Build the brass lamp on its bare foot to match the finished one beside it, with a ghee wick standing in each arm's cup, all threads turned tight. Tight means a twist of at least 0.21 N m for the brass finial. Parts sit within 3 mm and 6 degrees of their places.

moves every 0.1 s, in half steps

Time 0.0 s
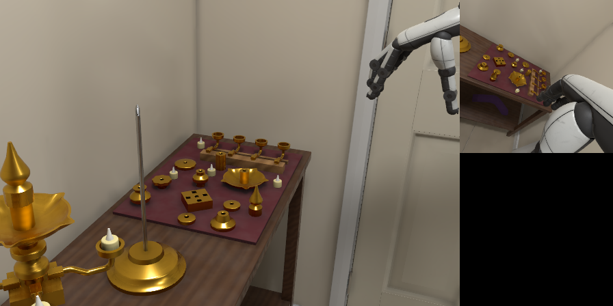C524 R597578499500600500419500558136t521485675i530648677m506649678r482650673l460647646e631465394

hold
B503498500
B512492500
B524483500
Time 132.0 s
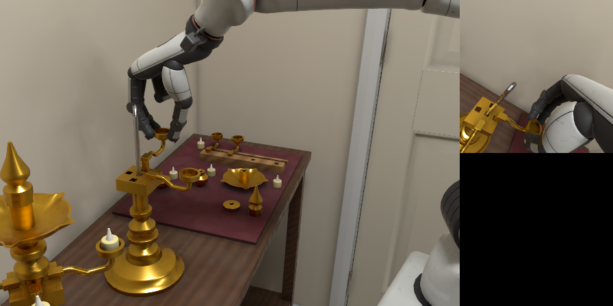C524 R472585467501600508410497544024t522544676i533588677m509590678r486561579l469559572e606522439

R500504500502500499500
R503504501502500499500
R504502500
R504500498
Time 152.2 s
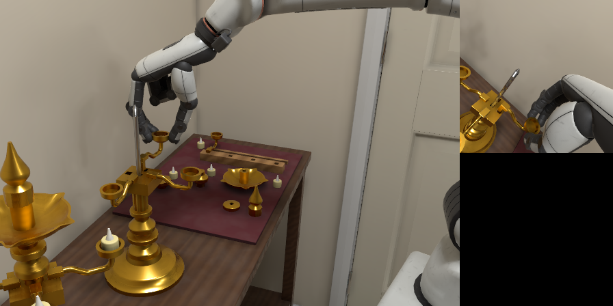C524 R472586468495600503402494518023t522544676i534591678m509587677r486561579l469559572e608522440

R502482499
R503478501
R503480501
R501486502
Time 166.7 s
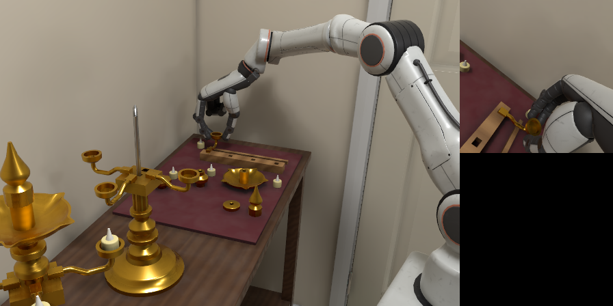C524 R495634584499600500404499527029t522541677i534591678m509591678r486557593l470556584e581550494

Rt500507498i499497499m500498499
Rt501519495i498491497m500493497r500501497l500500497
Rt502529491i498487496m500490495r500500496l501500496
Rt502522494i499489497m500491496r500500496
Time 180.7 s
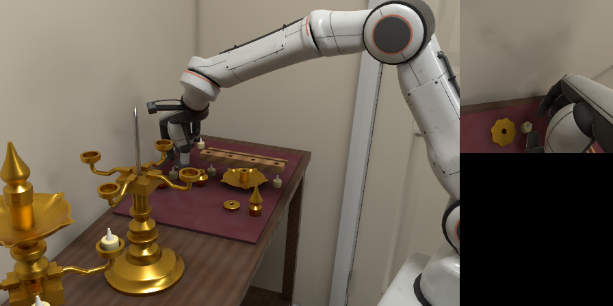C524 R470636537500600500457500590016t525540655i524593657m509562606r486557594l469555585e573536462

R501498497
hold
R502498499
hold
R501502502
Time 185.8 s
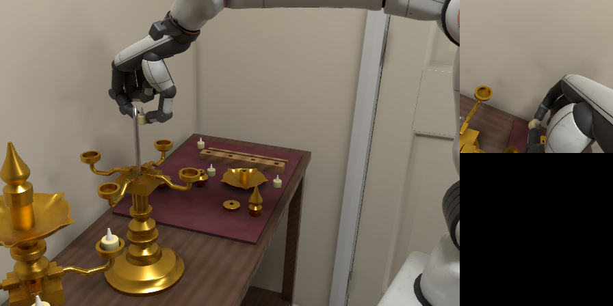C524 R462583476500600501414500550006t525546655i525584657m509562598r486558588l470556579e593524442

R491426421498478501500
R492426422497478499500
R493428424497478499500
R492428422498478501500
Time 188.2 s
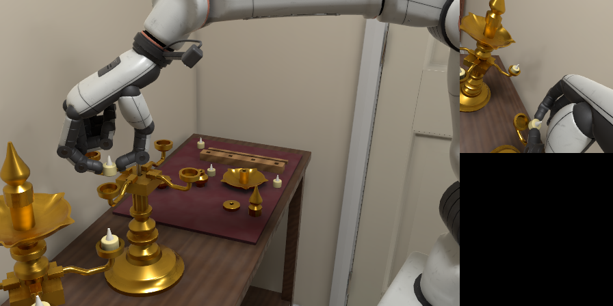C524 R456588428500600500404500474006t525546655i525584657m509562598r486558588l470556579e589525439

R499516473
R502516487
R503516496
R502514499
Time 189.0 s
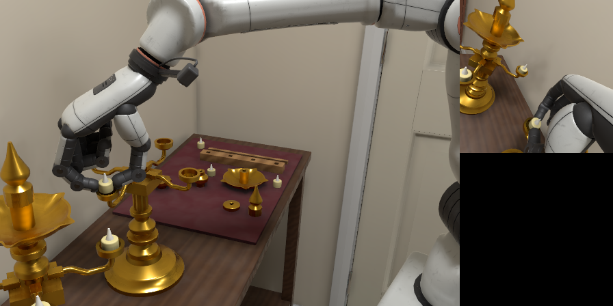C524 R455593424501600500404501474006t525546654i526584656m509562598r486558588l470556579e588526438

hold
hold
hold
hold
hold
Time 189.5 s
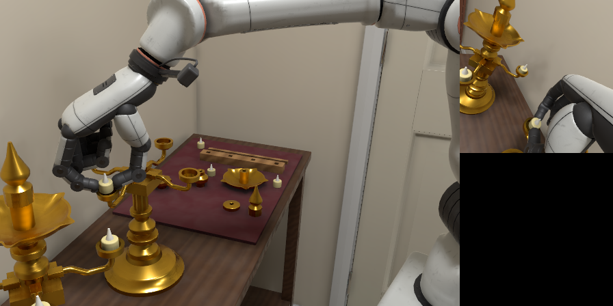C524 R455593424501600500404501474006t525546654i526584656m509562598r486558588l470556579e588526438

R503498501
R503488501
R502478504
R503472510
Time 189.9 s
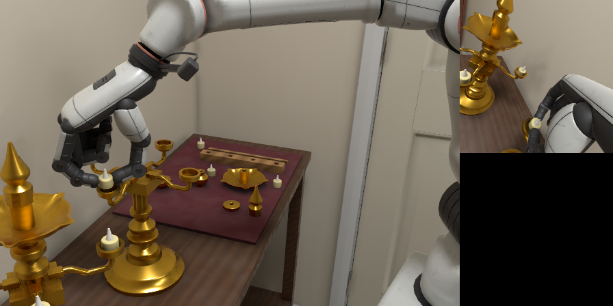C524 R455590424501600500404501474006t525546655i526584656m509562598r486558588l470556579e588526438

R504476516
R505484522
R504492525
R502496517
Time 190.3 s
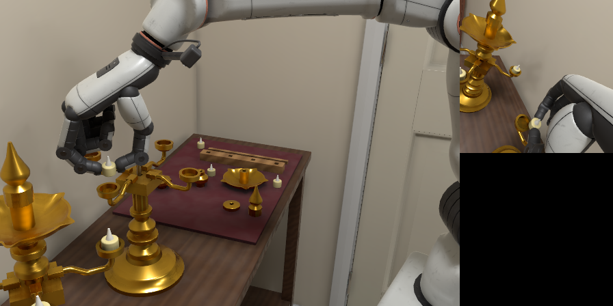C524 R456588429500600500403500474006t525546655i526584656m509562598r486558588l470556579e589525439

R502498508
R503498501
hold
hold
R501502486499500498500
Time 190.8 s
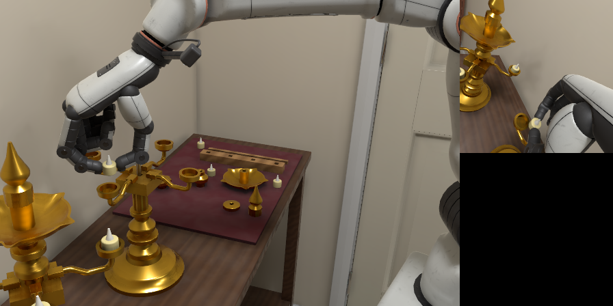C524 R456588429501600500403501474006t525546655i526584656m509562598r486558588l470556579e589525439

R501508472
R502516474499500498500
R502518487
R503518496
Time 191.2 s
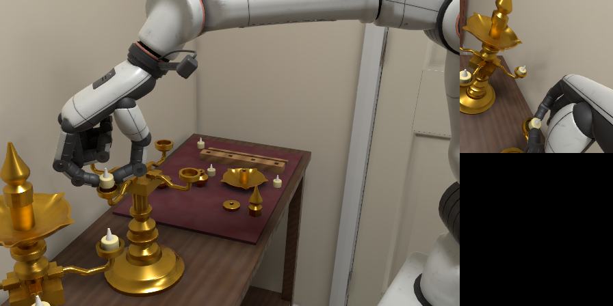C524 R455591424502600499404502474006t525546655i526584656m509562598r486558588l470556579e588526438

R503514501
R503506501
R503502501
hold
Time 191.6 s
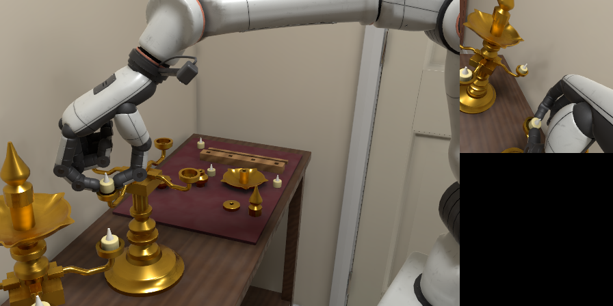C524 R456593424502600499404502474006t525546654i525584656m509562598r486558588l470556579e588526438

hold
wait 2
Ri500499500
Rt500500501i500499500
Rt500499500i500501500
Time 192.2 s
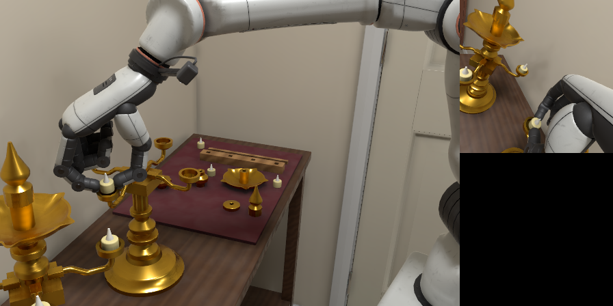C524 R456593424502600499404502474006t525546654i525585657m509562598r486558588l470556579e588526438

Rt500498500i500502500
Rt500497500i500503500
Rt500496500i500503499
Rt500492502i499508500m500500503r500500502l500500502
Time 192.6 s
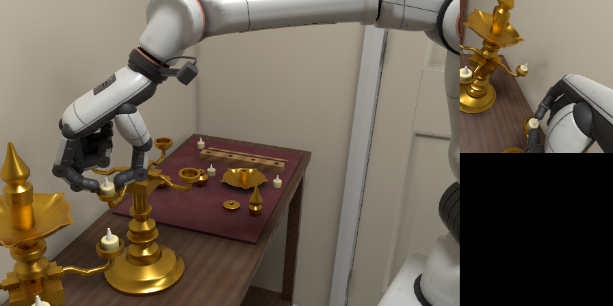C524 R456593424502600499404502474009t525544654i525587656m509562598r486558588l470556579e588526438

Rt499491502m500500505r500500503
Rm500500506l501499503
Rt499497500i499501500r500500503l500500502
R503484501t500502499m500500502l500500502
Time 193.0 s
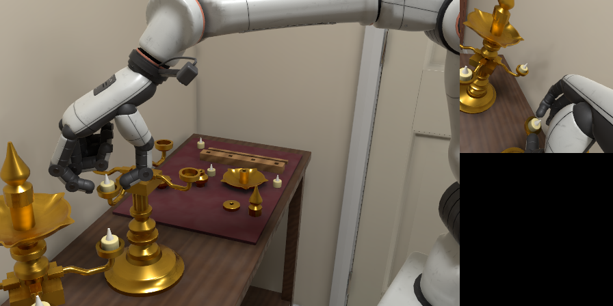C524 R456593424502600499404502474021t524536656i524594657m509561604r486558591l470556582e588526438

R503462501t500504499i500499500m500500501r500499502l500500502
R503438501
R503428501r500499501
R503416501500498500500
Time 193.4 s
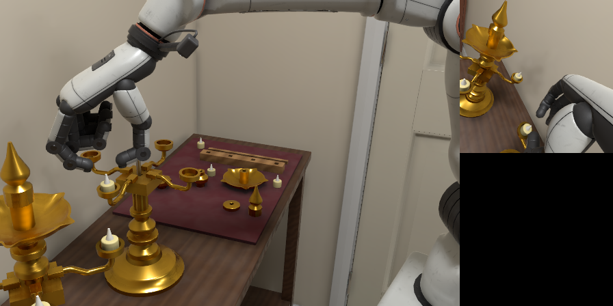C524 R456582424502600499403501474017t524539655i524594657m509561605r486557593l469556584e588526438

R503402501500496500500
R504398511500494500500
R504406532500494500500
R504436562500496500500
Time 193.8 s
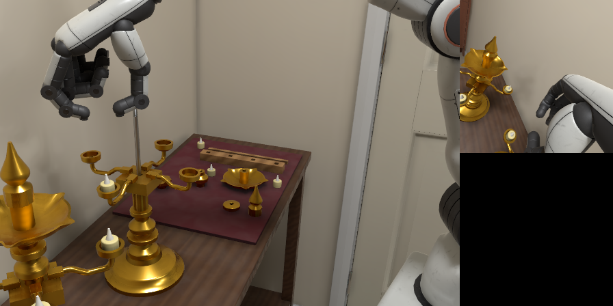C524 R456561427501600500404501471016t524540655i524593657m509561605r486557594l469556584e583527439

R507482587500496500500
R506520604499496498500
R507536605499496498500
R506538604500496500500
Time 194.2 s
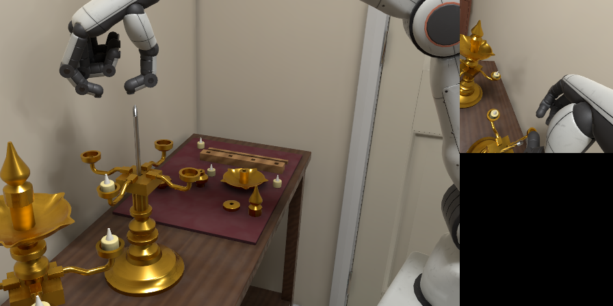C524 R457562448502600499405501468016t524540655i524593657m509561605r486557594l469556584e582528445

R507538601501496502500
R509538600500496500500
R510538602
R512538602502498499500
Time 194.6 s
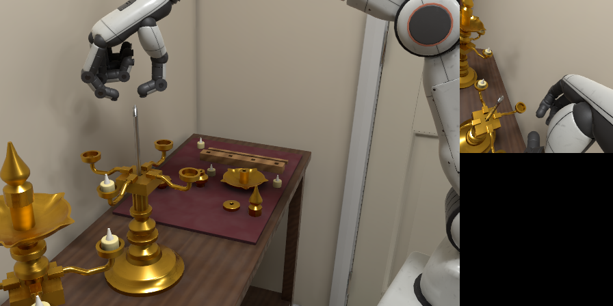C524 R458571470501600499406501465016t524540655i524593657m509561605r486557594l469556584e580530451

R518540600503496501500
R524538599501496502500
R532538596500496500500
R537538594
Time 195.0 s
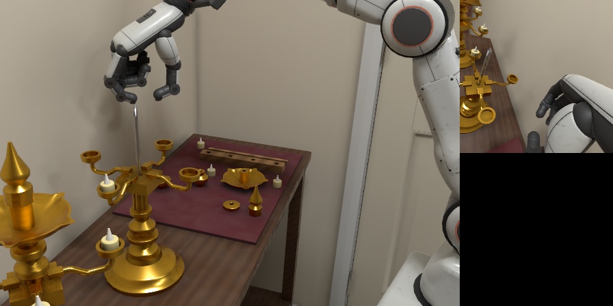C524 R462580491501600499408500462016t524540655i524593657m509561605r486557594l469556584e578532459

R540540590502498499500
R545540592503496501500
R550538587501496502500
R555538584500496500500
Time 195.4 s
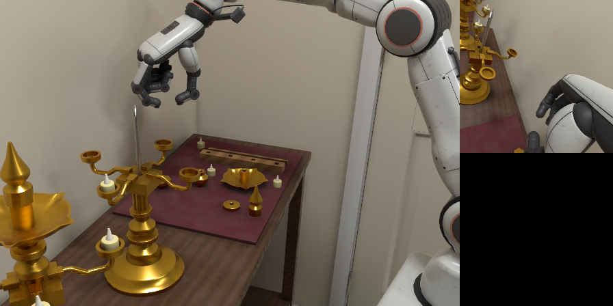C524 R471589511500600500409500459016t524540655i524593657m509561605r486557594l469556584e580533466

R558540585
R557542583502498499500
R556544581502496499500
R553552576
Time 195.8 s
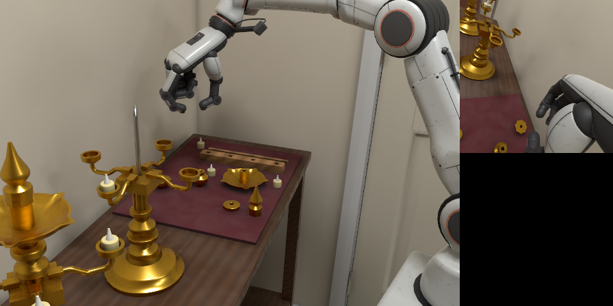C524 R483598529500600500410499457016t524540655i524593657m509561605r486557594l469556584e581536473

R547562570502496499500
R540574560502496499500
R535588552500496500500
R526596536500496500500
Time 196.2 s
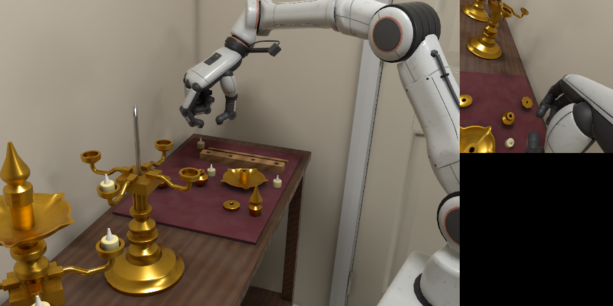C524 R492615543499600499411499454016t524540655i524593657m509561605r486557594l469556584e581541482

R518598524502496499500
R508586511502496499500
R505568504
R502540499
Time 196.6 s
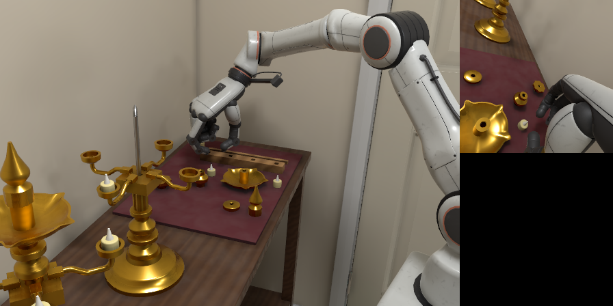C524 R494634547500600499412500452016t524540655i524593657m509561605r486557594l469556584e579545487

R502514499
hold
R502498499
hold
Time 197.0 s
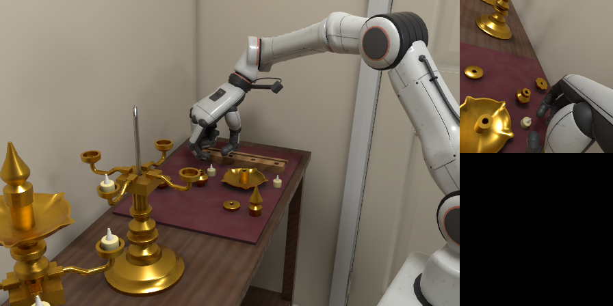C524 R495636547500600500412500452016t524540655i524593657m509561605r486557594l469556584e579545487

R496502493
R488510482
R484520479
R490530485
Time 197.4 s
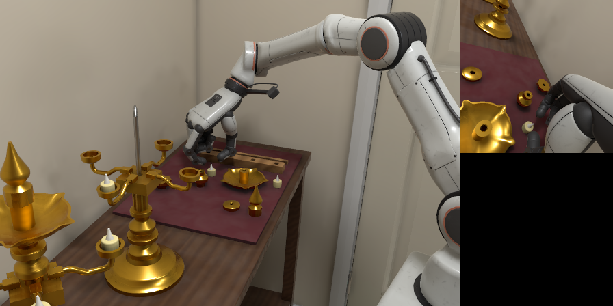C524 R492639544500600500412500452016t524540655i524593657m509561605r486557594l469556584e578545486

R495534491
R498532496
R501520497
R502510499
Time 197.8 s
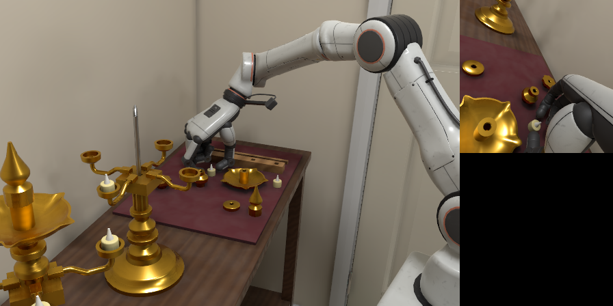C524 R491646543500600500412500452016t524540655i524593657m509561605r486557594l469556584e577547487

hold
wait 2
Rt500504500i500495500
hold
Ri500495500
